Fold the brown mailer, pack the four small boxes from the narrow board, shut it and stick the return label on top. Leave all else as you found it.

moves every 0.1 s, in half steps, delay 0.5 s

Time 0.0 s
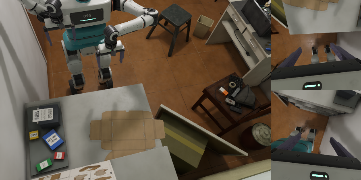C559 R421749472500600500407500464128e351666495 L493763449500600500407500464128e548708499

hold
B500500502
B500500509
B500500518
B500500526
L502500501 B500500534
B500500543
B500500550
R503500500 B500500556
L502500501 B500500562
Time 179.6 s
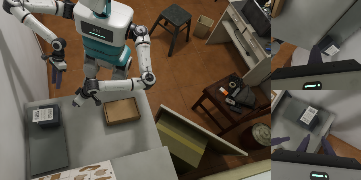C559 R413782415484587453439529574050e364696484 L443788388455589502458481411000e545739408

R503496502 L503496502 B447497557
L502498501 B444497561
B446497559
B453498551
B465499538
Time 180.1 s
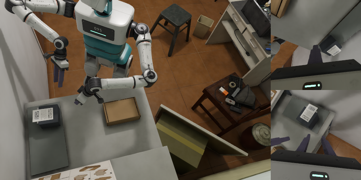C559 R419783419486587453436529572050e368696486 L450788392455589501462481410000e551739416

B480499523
R498504496
R495504496 L495504496
R497502498 L497502498
hold
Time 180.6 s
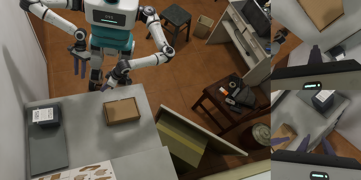C559 R449782436496587450422529556050e385696490 L485787417455589490482480404000e579739462

hold
hold
hold
R475484470489494492500 L530500492500492500500
R452468440479490485500 L560500482500484500500
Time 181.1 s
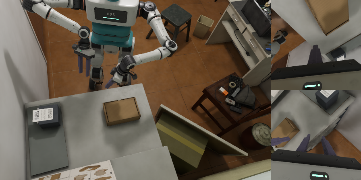C559 R453782439498587450420529553050e387696491 L490788421456589489486481403000e582739470

R443464436475488480500 L569500481500482500500
R445468443475490477500 L569500481500484500500
R446474448476490475500 L571500480500482500500
R448478452476492475500 L570500479500482500500
R446480455476494475500e450564568 L570500479501482498500
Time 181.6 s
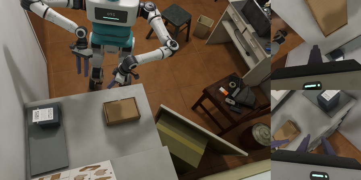C559 R450780435503584445420535549050e383697493 L495787420456589487490481402000e584739471

R443484456476494475500 L570500479501482498500
R441488455476496475500 L570500479500482500500
R440492456477496473500 L571500480500482500500
R439496458477498473500 L571500480500482500500
R436502458476500472500 L571500480500482500500
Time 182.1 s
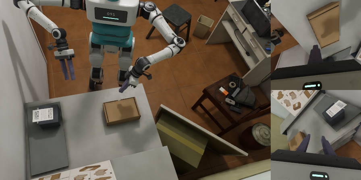C559 R435772420526566429427561531050e362712513 L514787414459589479507480402000e595739478

R433512459476502472500 L570500479500482500500
R432518458478506472500e499534494 L570500479500482500500e512498511
R431530459480510473500 L569500481501484498500e515490516
R428542460481512476500 L565502483500484500500
R428552460481518481500 L543500489500488500500
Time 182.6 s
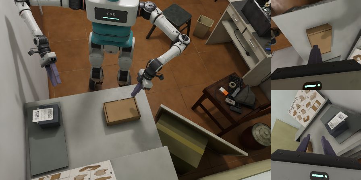C559 R418770408542540419444582512050e355724527 L533787409463589473524481405000e604739485

R434562464485522484500
R441572469487524488500
R450574473490524490500 L500500500
R464562478495520494500
R476546485497516498500
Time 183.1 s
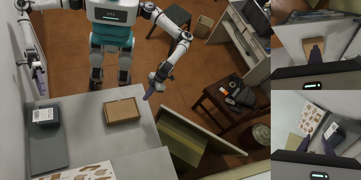C559 R399779397542513410465594497050e356733523 L552787403468589468538481410000e609738490

R488526493
R497508498500504500500
hold
hold
hold
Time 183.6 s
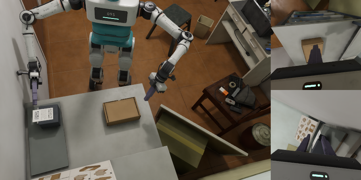C559 R385796390524500403473596494050e361746513 L552787403468589468539481410000e609738490

R500500500
R503500490
R508500466
R515500446
R514500441
R512500442
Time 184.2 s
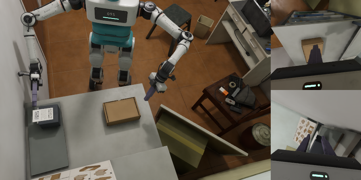C559 R384799390521500402473596494050e363748511 L552787403468589468539481410000e609738490

R512500449
R510500455
R508500466
R505500476
hold
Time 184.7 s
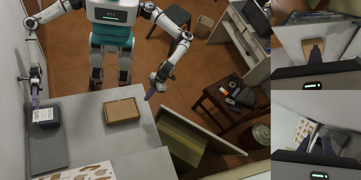C559 R386799380521500402473596494050e368751504 L552787403468589468539481410000e609737490

hold
R500500500500500500460
R500500500500500500460
R500502500500500500460
R500500500500500500460
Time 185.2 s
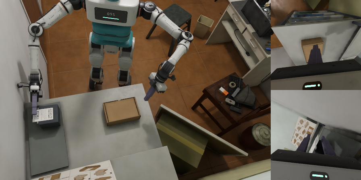C559 R389798369521500402473596494050e376754495 L552787403468589468539481410000e609737490

R500500500500500500478
hold
hold
hold
hold
